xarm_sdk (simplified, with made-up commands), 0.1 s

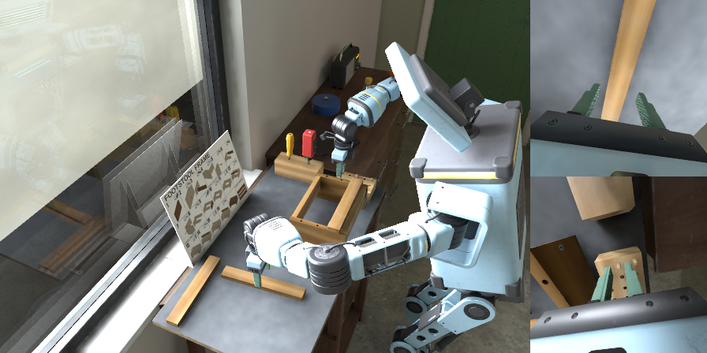R 460 -204 927, 0 1 -100, 1 -100 -1, 22. L 519 368 900, -1 0 -100, -9 100 0, 64. Base. Camera 40 1221 2078, 37 -69 -62, -90 -44 -4
right.set_servo_cartesian([460.5, -204.3, 926.7, -179.7, 0.0, 0.3])
right.set_gripper_position(171)
left.set_servo_cartesian([519.1, 367.8, 899.8, 179.9, -0.6, -174.7])
left.set_gripper_position(498)
base.move(0.0, 0.0, 0.0)

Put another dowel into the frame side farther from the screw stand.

right.set_servo_cartesian([460.6, -204.5, 916.1, -179.7, 0.0, 0.3])
left.set_servo_cartesian([519.1, 367.6, 899.7, 179.8, -0.6, -174.6])
base.move(-0.1, 0.0, 0.0)
